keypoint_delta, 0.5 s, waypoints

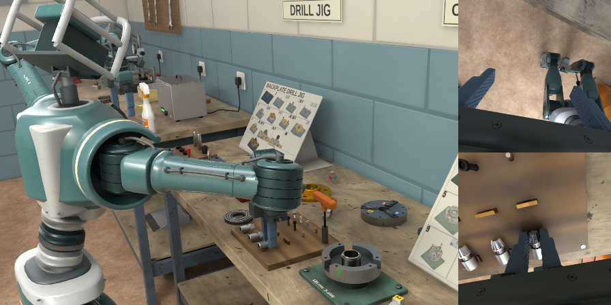R 59 594 1104, 0 100 0, 39 0 -92, 17. L -351 316 1492, 0 100 0, 56 0 -83, 110. Base. Camera 628, -2 31 95, 100 7 0

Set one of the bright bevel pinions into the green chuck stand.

R533437458507501485494501515 L500500500 B500500500
